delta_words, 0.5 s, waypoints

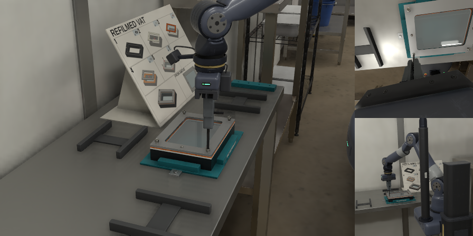R 65 401 887, 0 100 0, 18 0 98, 4. Base. Camera 1382, 0 40 91, 100 1 0

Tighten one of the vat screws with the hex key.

R down 2 cw 62 close 4 B500500500
